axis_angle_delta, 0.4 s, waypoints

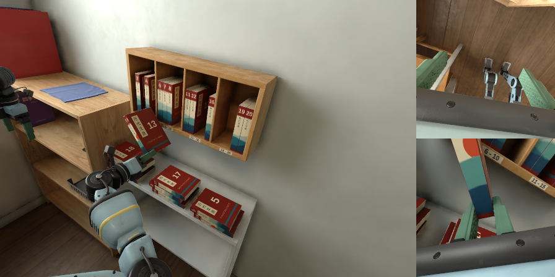R 632 -254 223, 99 -15 -1, -10 -74 66, 23. L 505 249 222, 0 0 -100, 0 -100 0, 110. Base. Camera 128 -628 685, 82 25 -52, 36 -93 12

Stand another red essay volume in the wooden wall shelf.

right position: -1.4 -9.2 5.9; rotation: 0.99 -0.17 0.00 32.0; gripper: 0.0
left position: 0.0 0.0 0.0
base: 0.0 0.0 0.0
